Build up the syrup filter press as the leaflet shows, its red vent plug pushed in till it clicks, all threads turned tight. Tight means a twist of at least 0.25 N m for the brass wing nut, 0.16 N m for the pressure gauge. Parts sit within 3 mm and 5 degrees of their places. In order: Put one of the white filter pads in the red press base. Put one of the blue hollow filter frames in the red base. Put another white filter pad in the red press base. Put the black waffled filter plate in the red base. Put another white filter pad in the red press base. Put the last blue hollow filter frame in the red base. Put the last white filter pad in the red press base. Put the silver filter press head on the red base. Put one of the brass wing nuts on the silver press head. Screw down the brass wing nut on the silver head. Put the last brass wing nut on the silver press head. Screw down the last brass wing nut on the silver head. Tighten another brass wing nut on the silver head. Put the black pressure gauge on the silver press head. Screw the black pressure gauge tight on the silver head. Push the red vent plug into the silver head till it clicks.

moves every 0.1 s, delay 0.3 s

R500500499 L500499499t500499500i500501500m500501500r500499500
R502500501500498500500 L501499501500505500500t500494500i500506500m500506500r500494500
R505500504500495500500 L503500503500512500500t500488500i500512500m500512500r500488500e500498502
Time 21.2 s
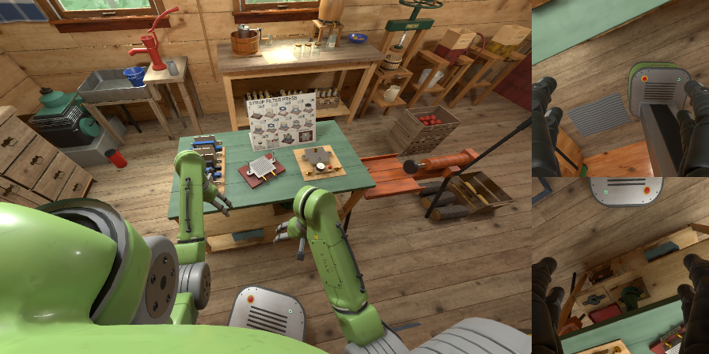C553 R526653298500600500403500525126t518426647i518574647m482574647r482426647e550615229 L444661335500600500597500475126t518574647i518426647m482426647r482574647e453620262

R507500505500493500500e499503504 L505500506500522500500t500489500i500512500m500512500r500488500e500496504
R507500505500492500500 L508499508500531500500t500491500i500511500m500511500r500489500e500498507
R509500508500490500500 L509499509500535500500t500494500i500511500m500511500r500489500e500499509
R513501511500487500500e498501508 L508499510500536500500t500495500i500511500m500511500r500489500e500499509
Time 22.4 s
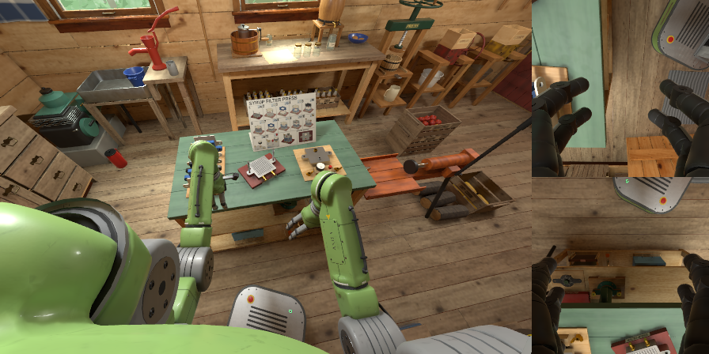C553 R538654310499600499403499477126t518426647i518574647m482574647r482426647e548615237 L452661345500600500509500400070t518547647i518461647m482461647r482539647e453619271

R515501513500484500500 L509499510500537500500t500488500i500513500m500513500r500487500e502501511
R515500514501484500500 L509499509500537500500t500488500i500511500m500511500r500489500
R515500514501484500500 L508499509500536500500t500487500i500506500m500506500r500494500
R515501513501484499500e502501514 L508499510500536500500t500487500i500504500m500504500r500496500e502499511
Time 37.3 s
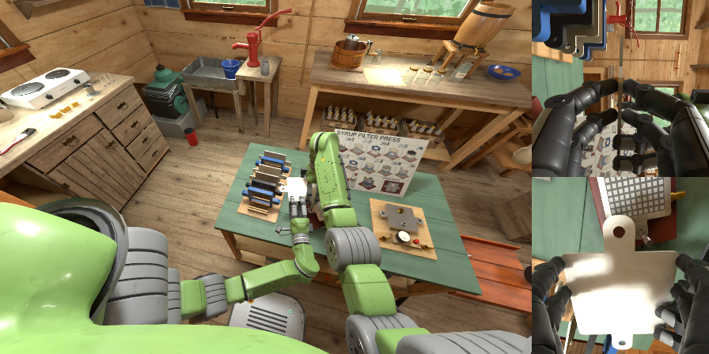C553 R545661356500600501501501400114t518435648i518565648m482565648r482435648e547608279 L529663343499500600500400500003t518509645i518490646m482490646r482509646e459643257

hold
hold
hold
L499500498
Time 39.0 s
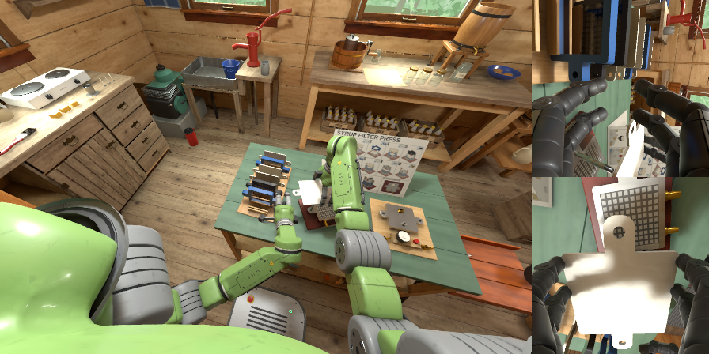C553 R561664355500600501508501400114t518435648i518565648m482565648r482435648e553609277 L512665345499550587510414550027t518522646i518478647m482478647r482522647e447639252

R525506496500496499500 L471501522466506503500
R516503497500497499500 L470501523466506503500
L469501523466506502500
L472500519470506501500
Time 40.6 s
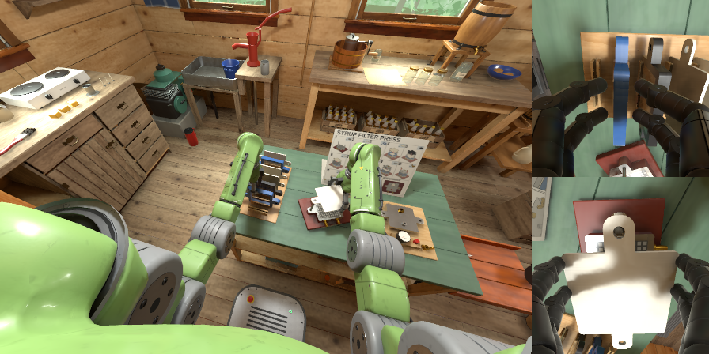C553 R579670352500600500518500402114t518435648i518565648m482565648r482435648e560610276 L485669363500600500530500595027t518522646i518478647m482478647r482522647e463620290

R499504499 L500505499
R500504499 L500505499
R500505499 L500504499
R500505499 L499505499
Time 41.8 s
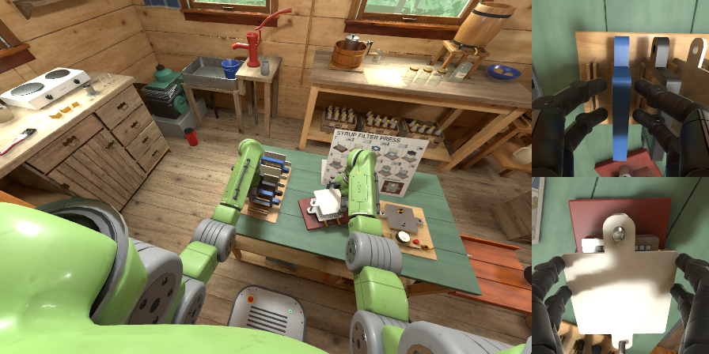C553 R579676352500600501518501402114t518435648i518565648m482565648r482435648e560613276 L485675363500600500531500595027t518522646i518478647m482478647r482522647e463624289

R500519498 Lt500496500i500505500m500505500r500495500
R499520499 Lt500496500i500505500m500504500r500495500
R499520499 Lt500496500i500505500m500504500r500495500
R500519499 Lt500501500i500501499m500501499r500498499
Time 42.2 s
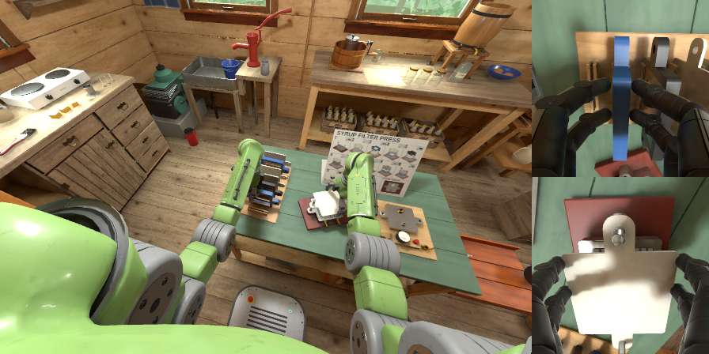C553 R579681352500600501518501402114t518435648i518565648m482565648r482435648e560614276 L485675363500600501531500595019t518518646i518483647m482483646r482518647e463624289

R500517498 Lt500487494i500520490m500520490r500479490
R500512498 Lt500474486i500537477m500537477r500462476
R499506499 Lt500466478i500546465m500547465r500452464
Lt500467479i500545466
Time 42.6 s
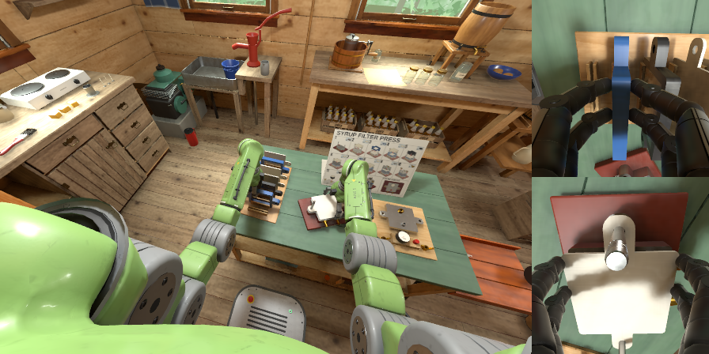C553 R579690352500600501518501402114t518435648i518565648m482565648r482435648e560617277 L485675363500600501531500595016t518516646i518485647m482485647r482516647e463624289

Lm500545467r500454466
hold
R500500499
Rt500517502i500472503m500472503r500528503 L500498499
Rt500506501i500491502m500491502r500509502 L500493499
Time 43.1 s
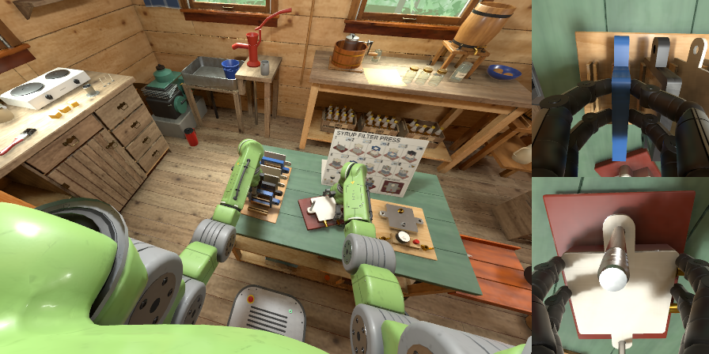C553 R579693352500600501518501402114t518435648i518565648m482565648r482435648e560618277 L485675363499600501531500595011t518514645i518487645m482487645r482514646e463624289

Rt500499500i500501500m500501500r500499500 L500487499
R500499499t500499500i500501500m500501500r500499500 L500480499
R500498499t500498500i500502500m500502500r500499500 L501474497502500499500
R500497499i500502501m500502501r500498501 L509473489508499498500
R499494498t500494500i500503500m500503500r500497500 L517475479516498496500
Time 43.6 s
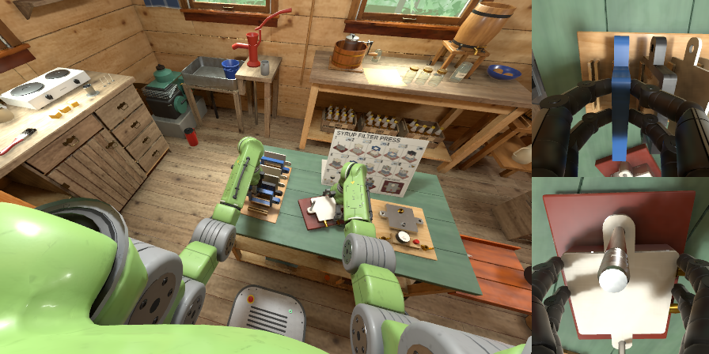C553 R579693352500600501518501402117t518433648i518567648m482567648r482433648e560618277 L485672363499600501531500595011t518514645i518487645m482487645r482514646e463623289

R498490498500501499500i500504500m500504500r500496500 L524477470522498494500
R497487498t500496499i500504499m500503499r500496499 L527479465526498494500
R496484499500501500500m500503499r500497499 L529480463529498493500
R494482500500502500500e500496502 L529481464529498493500e473521447
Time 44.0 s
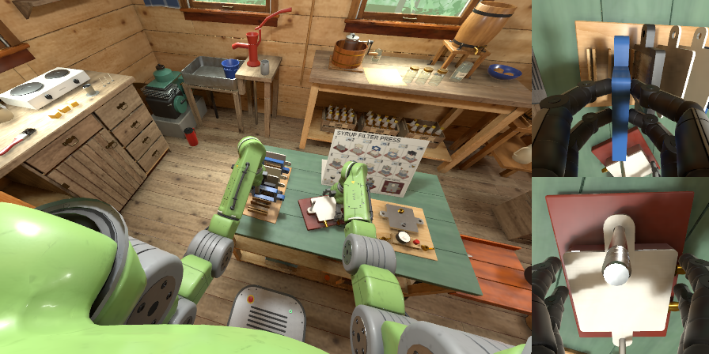C554 R578692351500600501518501402125t518429648i518570648m482570648r482430648e560618276 L490661357504598518528482594011t518514645i518487645m482487645r482514646e462623280

R486478502500505500500i500501499r500499499 L529481465529498493500
R479475502499507500500 L529483468529498493500
R476473503500507500500t500499500 L526492479529498492500
R475474503500508501500 L522505491529498492500
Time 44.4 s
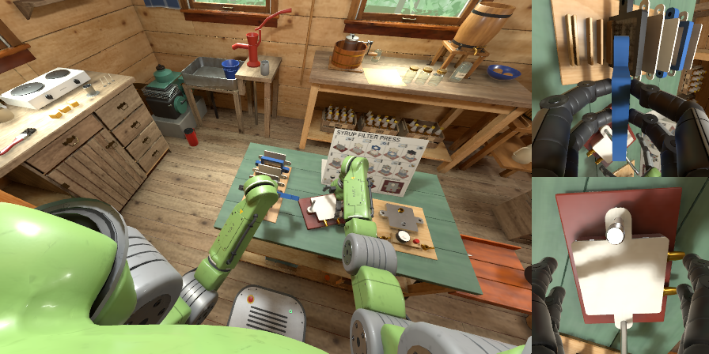C553 R576683352501600501515501401126t518427647i518573647m482573647r482427647e559615277 L503650343511581558522442578011t518514645i518487645m482487645r482514646e453631256

R475474502499508501500 L518517503530498493500
R475473502499508500500 L517525513530499493500
R476474502499508500500 L516530517530499493500
R476475502499508501500 L516529515528499494500
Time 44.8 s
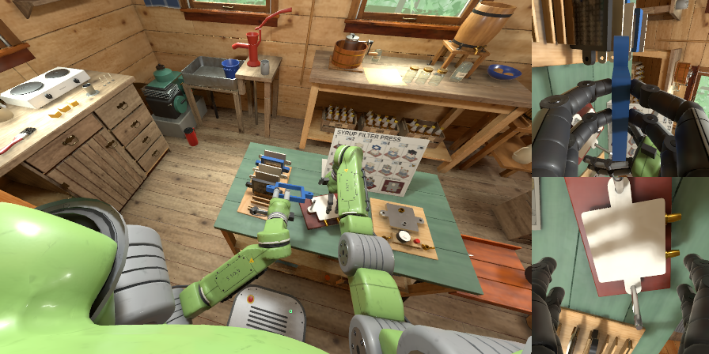C553 R566672354500600501503501400126t518426647i518574647m482573647r482427647e556613276 L514648337515548586511412547011t518514645i518487645m482487645r482514646e439635247

R478476502500507501500 L519524509520500495500
R481479501500506500500 L520517504512501497500
R484483500499505500500 L517510500
R487486500499504500500 L512505498
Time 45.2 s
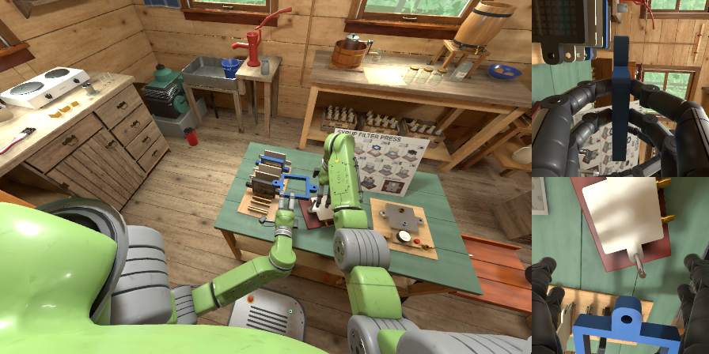C553 R555660355500600500491500400126t518426647i518574646m482573647r482426647e552608278 L520658344515508599502400508011t518514645i518487645m482487645r482514646e441641249

R492491500 L506501498500500500500
R497497499500501500500
hold
hold
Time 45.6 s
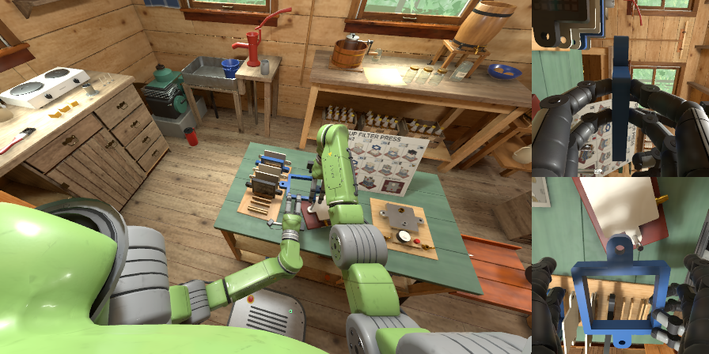C553 R549654355501600500484500401126t518426647i518574646m482573647r482426647e549605279 L527662345516500599500400501011t518514645i518487645m482487645r482514646e448644253

R497502500500500501500 Le503494501
R493505500499499501500
R491509501499499501500
R491512500
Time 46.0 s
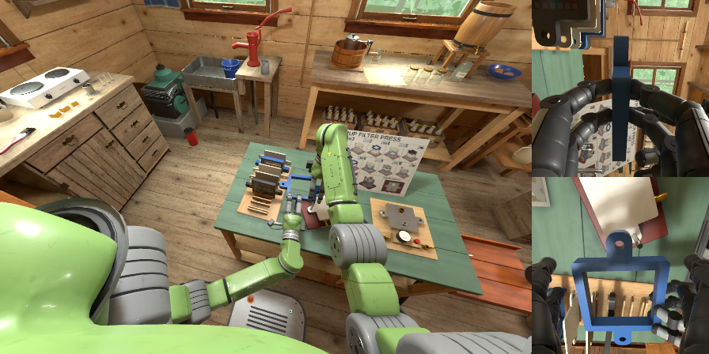C553 R549654355500600500483500401126t518426647i518574646m482573647r482426647e549605279 L527662345516501599500400501011t518514645i518487645m482487645r482514646e448644253

R494510500
R497507499500500500500
hold
hold
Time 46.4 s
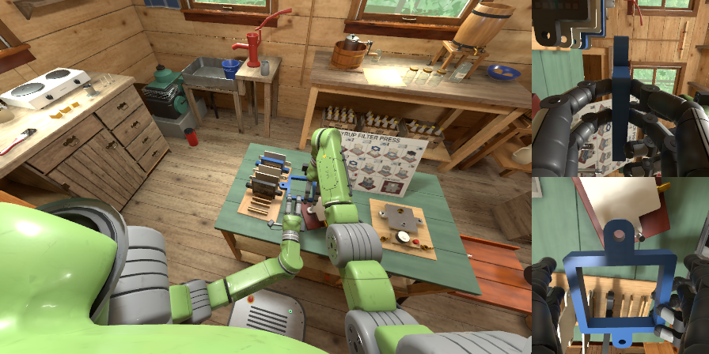C553 R545660356499600498484498401126t518426647i518574646m482573647r482426647e548607280 L527664344516501599500400501011t518514645i518487645m482487645r482514646e448644253

hold
Rt500506500i500494500m500495500r500506500
Rt500512500i500488500m500490500r500511500
Rt500511500i500489500m500490500r500511500
Rt500502501i500497501m500498501r500503501
Rt500508503i500484504m500485504r500517504
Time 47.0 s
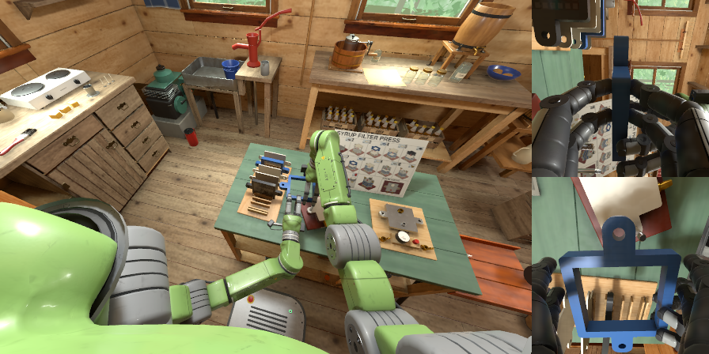C553 R545661356499600498484498401126t518427647i518572647m482572647r482428647e547608281 L527663345516501599500400501011t518514645i518487645m482487645r482514646e448644253

Rt500519504i500468504m500469504r500532504 L500500499
Rt500524503i500461503m500462503r500539503
Rt500524503
hold
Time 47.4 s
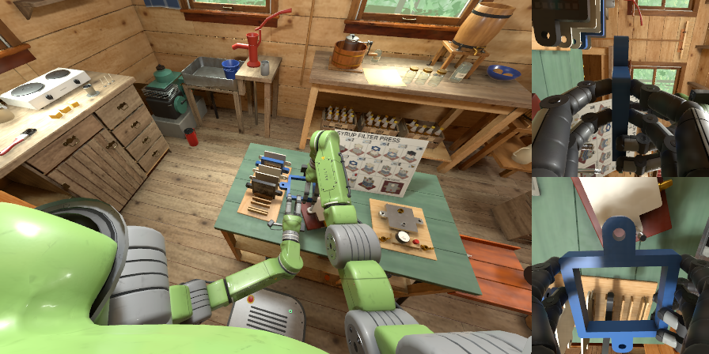C553 R545661356499600498484498401117t518433648i518566647m482566648r482434647e547608280 L527663344516501599500400501011t518514645i518487645m482487645r482514646e448644253

hold
Lt500483492i500526487m500526487r500473486
Lt500499500i500501500m500501500r500499500
Lt500501500i500499500m500499500r500501500
Lt500501500i500499500m500499500r500501500
Lt500501499i500499499m500499499r500501499
Lt500502500i500499500m500499500r500502500
Lt500503500i500498500m500498500r500503500
Lt500502500i500498500m500498500r500502500
Lt500500499
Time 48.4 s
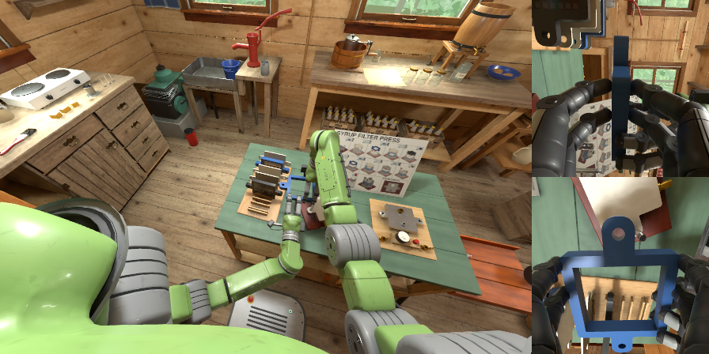C553 R545661356499600498484498401114t518434648i518564648m482564648r482435648e547608281 L527664344516501599500400501017t518517645i518484645m482483645r482517646e448644253

Lt500499500i500498500m500498500r500502500
R500499499 Lt500501501i500497501m500497501r500503501
Lt500503502i500497501
L499500498t500503501r500502500
L498500496m500498500
R501499499 L496499492t500501500i500499500
L492499487t500501500m500499500
R506499498500499500500 L489499493495500501500
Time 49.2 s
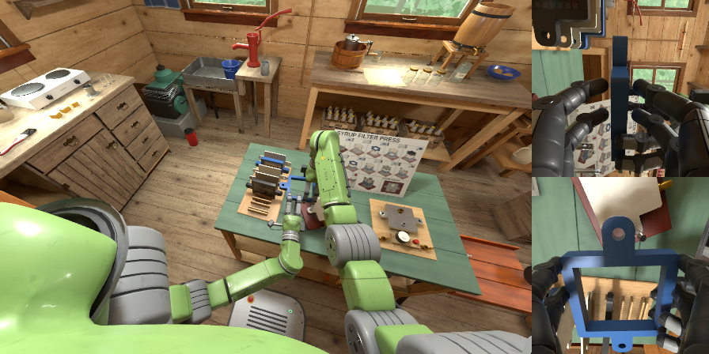C553 R545661356499600498484498401114t518434648i518564648m482564648r482435648e547608281 L527664344516501599500400501025t518520646i518479646m482479646r482521647e448644253

R514500497500498500500 L488498509486500503500
R523502496500496500500 L488497526478500506500
R531504495501493500500 L490497539472500508500
R537505495501490500500 L492495546468500508500
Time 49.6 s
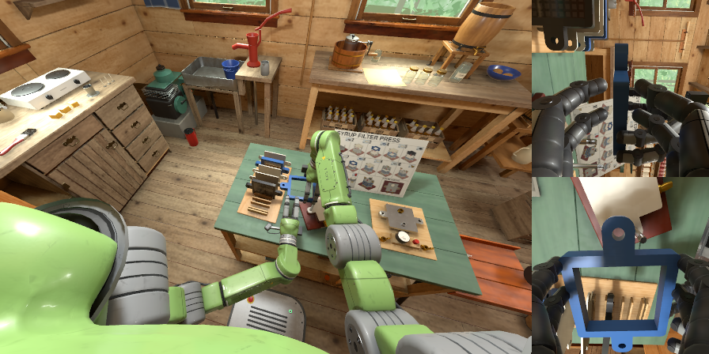C553 R546661356499600498485498401114t518434648i518564648m482564648r482435648e548608280 L524664341516504599501400504027t518522646i518478646m482478646r482522646e444643252

R540506495501488500500 L492495549467501508500
R539508494501487500500 L492496548467503507500
R537508495501488500500 L491497547466503507500
R532505496501489500500 L483498541466503507500
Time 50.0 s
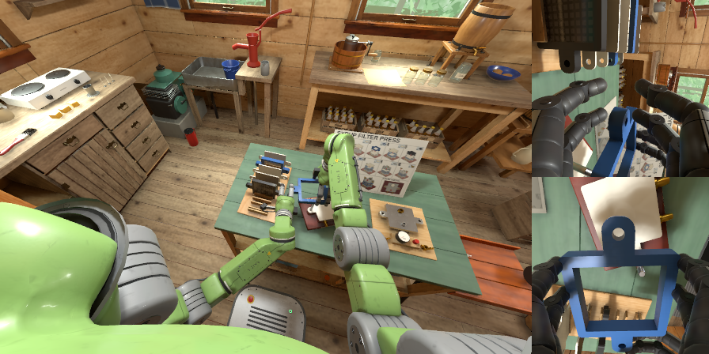C553 R559663355499600499495499400114t518434648i518564648m482564648r482435648e553608279 L519664357513543589510410542028t518522646i518478646m482478646r482522646e451640253

R525503496500492500500 L471501532466503507500
R515502496500495499500 L462505524466503507500
R505500498 L457507520466503506500
L460507516470503505500
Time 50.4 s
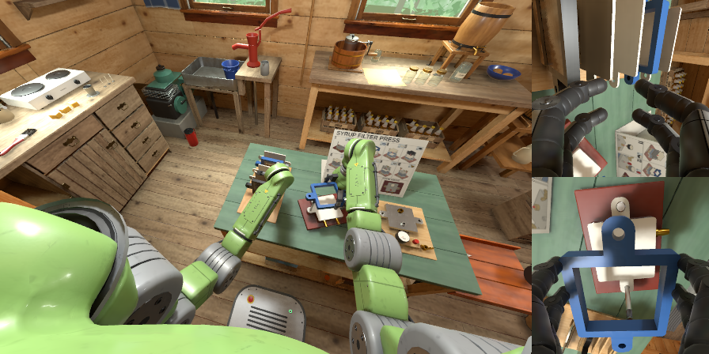C553 R574667353499600500514500401114t518434648i518564648m482564648r482435648e558609277 L513664377509581558521442579028t518522646i518478646m482478646r482522646e467631277

R499498499 L469505511478502504500
L482503505487501502500
L493500500494500501500
hold
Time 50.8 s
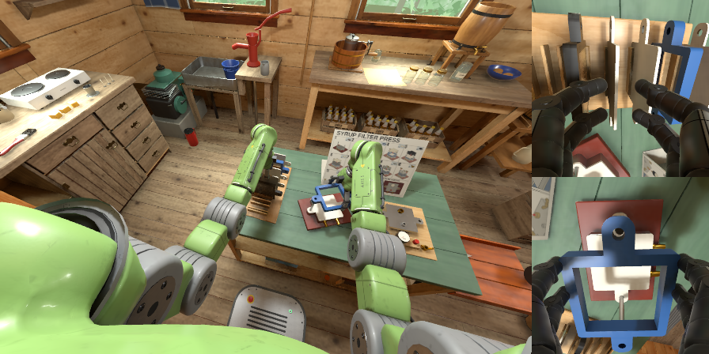C553 R579668352500600500518500402114t518434648i518564648m482564648r482435648e560609277 L497668385502599512529487595028t518522646i518478646m482478646r482522646e470614305

hold
hold
hold
L499500500
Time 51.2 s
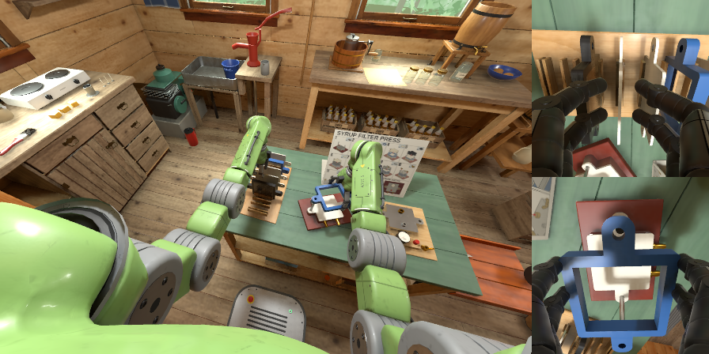C554 R579667351500600500518500402114t518434648i518564648m482564648r482435648e560609276 L492669386500600500530500595028t518522646i518478646m482478646r482522646e470608312

R499499500
hold
hold
hold
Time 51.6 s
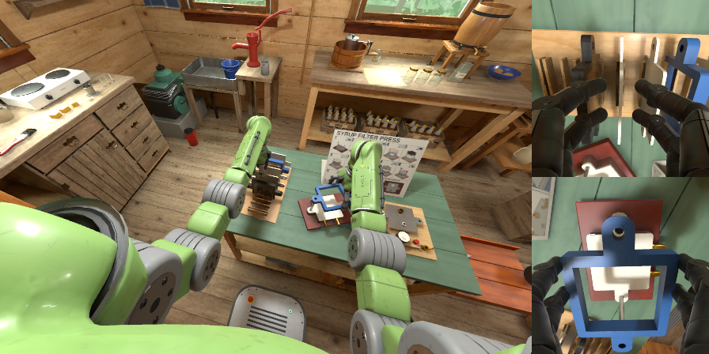C553 R579667352500600500518500402114t518434648i518564648m482564648r482435648e560609277 L492669387500600500530500596028t518522646i518478646m482478646r482522646e470608312

R500499498 L500500498
R500501497501500501500 L500502498
R500502497 L500504498501501500500
R500504498 L500504498
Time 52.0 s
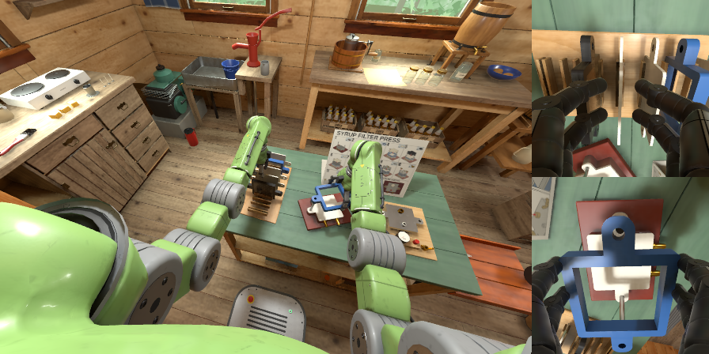C553 R579667352500600500518500402114t518434648i518564648m482564648r482435648e560609277 L492669387500600500530500596028t518522646i518478646m482478646r482522646e470608312

R500504498 L500504498
R500504499 L500504499500500500500
R499505499 L500504499
R499505499 L499504499
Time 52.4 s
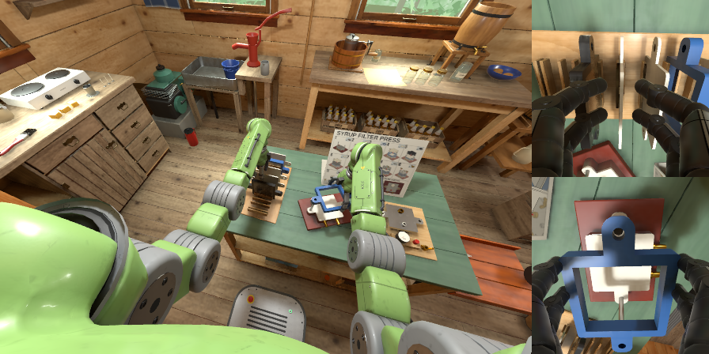C553 R579669351499600500518501402114t518434648i518564648m482564648r482435648e560610276 L492671386500600501530499595028t518522646i518478646m482478646r482522646e470609312

R499504498 L499505498
R500504499 L500505499
R500504499 L500505499
R499503499 L499504498
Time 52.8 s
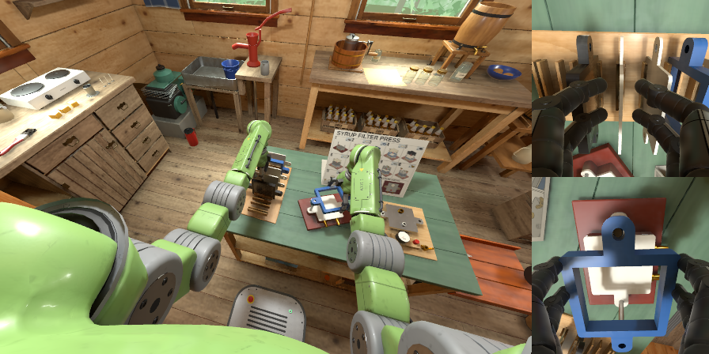C553 R579672351499600500518500402114t518434648i518564648m482564648r482435648e560611276 L492673386500600500530500595028t518522646i518478646m482478646r482522646e470610312

R499503498 L499502498
hold
hold
hold
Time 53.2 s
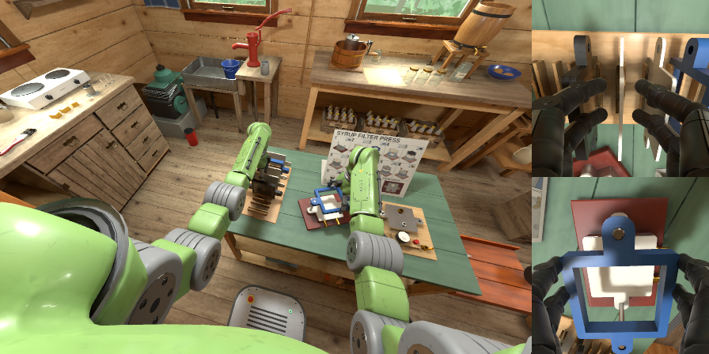C553 R579674351499600500518501402114t518434648i518564648m482564648r482435648e560612276 L492676386500600500530500595028t518522646i518478646m482478646r482522646e470611312

hold
hold
hold
L499499498
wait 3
R499502499 Lt500495500i500505500m500505500r500496500
R499507499
R499513499 Lr500496500
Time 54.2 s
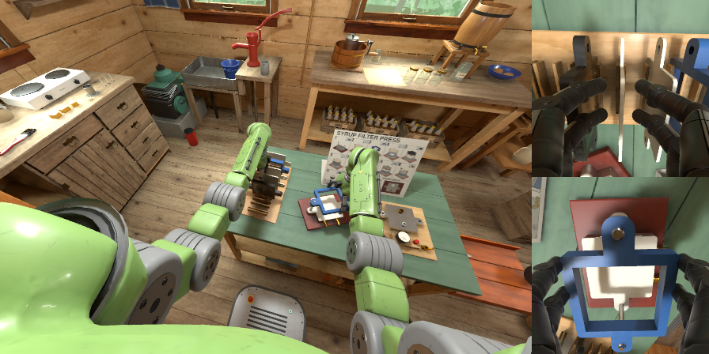C554 R579674351499600501518501402114t519434648i518564648m482564648r482435648e560612275 L492676386500600500530500595028t518522646i518478646m482478646r482522646e470611311

R499518499 Lt500496500i500505500m500505500r500496500
R499519499500500499500 Lt500496500i500505500m500505500r500496500
R500519498 Lt500496500r500496500
R500517498 Lt500496500i500505500m500505500r500496500
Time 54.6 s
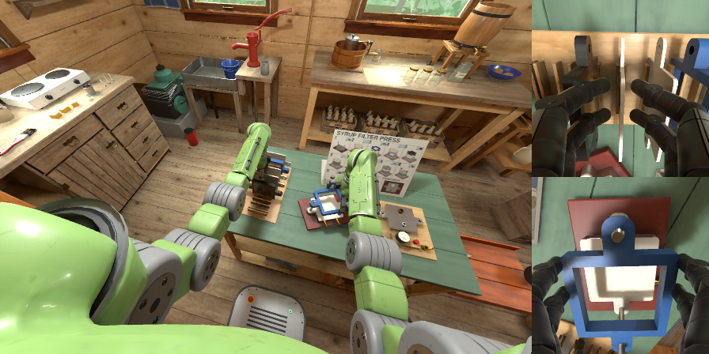C553 R579678351499600500518500402114t519434648i518564648m482564648r482435648e560614276 L492676386500600500530500595019t518517646i518483646m482482646r482518646e470611312

R500515498 Lt500496500i500505500m500505500r500496500
R499510499 Lt500496500i500505500m500505500r500496500
R499506499 Lt500496500i500505500m500505500r500496500
Lt500496500i500505500m500505500r500496500
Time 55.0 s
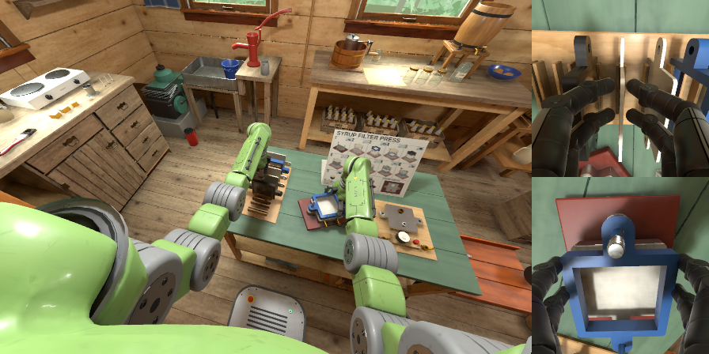C554 R579686351500600500518500402114t518434648i518564648m482564648r482435648e560617276 L492676386500600500530500595009t518513646i518487646m482487646r482514646e470611311

Lt500501500i500501500m500502500r500496500
Lt500494497i500510496m500509496r500492497
Lt500480489i500528483m500528483r500473484
Rt500518503i500473503m500473503r500530503 Lt500468479i500542467m500542467r500459468
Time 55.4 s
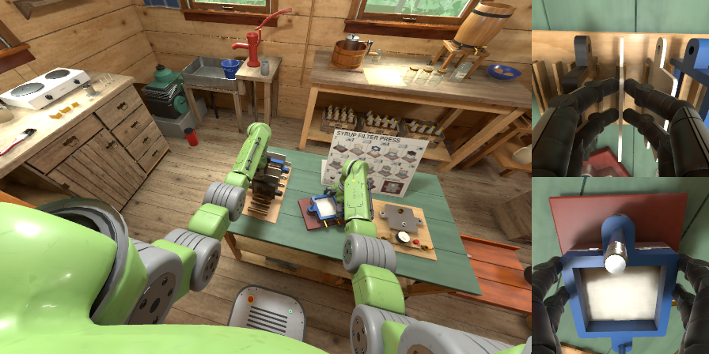C553 R579690351500600500518500402114t518434648i518564648m482564648r482435648e560618276 L492676386500600500530500595001t518509647i518492647m482492647r482510647e470611311

Rt500506501i500491502m500491502r500510502 L500494499t500466476i500545461m500545461r500455463
Rt500499500i500501500m500501500r500499500 L500488499r500456464
Rt500499500i500501500m500501500r500499500 L500481498m500544462
R500498498t500498500i500501500m500501500r500498500 L501477497501500500500
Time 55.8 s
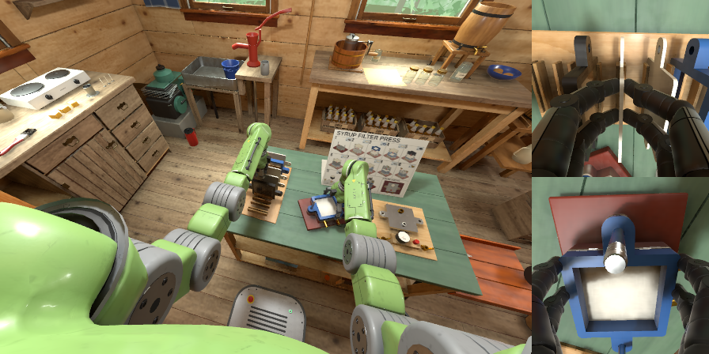C554 R579690351500600500518500402114t518434648i518564648m482564648r482435648e560618276 L492676386500600500530500595000t518507646i518494646m482494646r482508646e470611311

R500497498t500498501i500502501m500502501r500498501 L506477491506500498500
R500495499t500495500i500505501m500503501r500496501 L512481483512500496500
R499492499i500505500m500504500r500496500e501497503 L518485476518501494500e495531454
R498489499t500497499i500504499m500504499r500497499e500492503 L523487471522501493500e493535446
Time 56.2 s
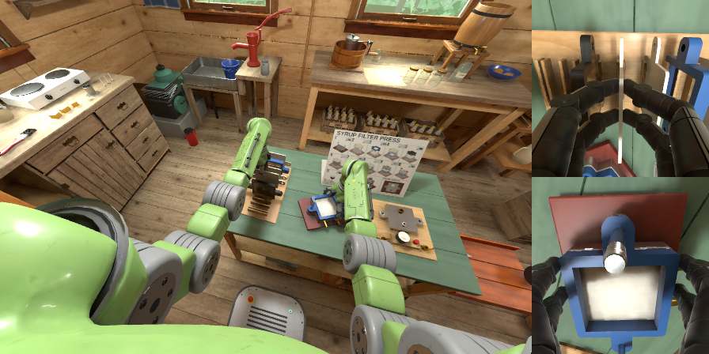C554 R579690351500600500518500402119t518432648i518567647m482567648r482432647e560618276 L492669386500600501530499595000t518507645i518494646m482494646r482507645e470609311

R498486500500501500500m500503498e500491503 L526488467524500492500e490533441
R497483503500502500500 L527489467525500491500
R493480508500506500500i500501499m500502499 L527491467526501491500
R489476514500510500500r500499500 L527491468526501491500
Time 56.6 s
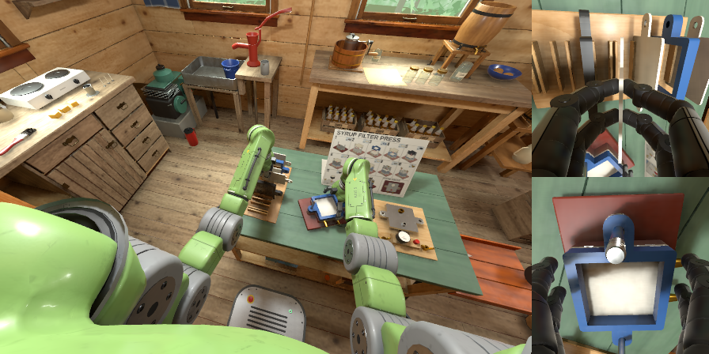C553 R579687351500600500518500402126t518427647i518572648m482571648r482428647e560616276 L500661378508596526530472591000t518507645i518494646m482494646r482507645e467620291

R485476516500511500500 L525493473526500491500
R484475517500512500500 L524496479527500491500
R485475517500512500500 L523501489527501491500
R484474518500513500500 L521506498527501491500
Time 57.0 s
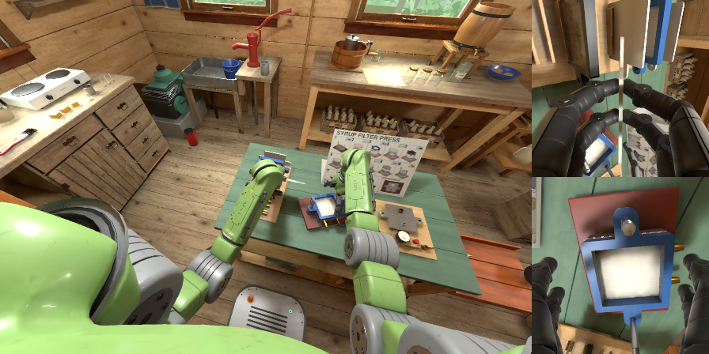C553 R576678356500600500509500400126t518426647i518573647m482574647r482426647e559612280 L512656365520578560524437574000t518507645i518494646m482494646r482507645e460632266

R484475518500513500500 L519511506527501491500
R484476517500512500500 L519515511527501491500
R487479515500511500500 L518515511524501492500
R489482512500509500500 L518513509521502494500
